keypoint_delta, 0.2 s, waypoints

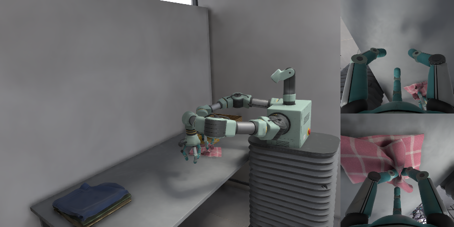R 221 649 1652, 15 99 -6, 65 -15 -75, 34, tips 0 -4 144, 10 8 146, -50 29 147. L 82 598 1322, 0 100 0, -95 0 32, 56, tips 0 36 147, 31 -18 146, -31 -18 147. Base. Camera 1492, -2 24 97, 100 8 0

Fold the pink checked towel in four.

R502503499512498489493502511t500507497i488490493m500501500 L500500500i500500500m500500500 B500500500
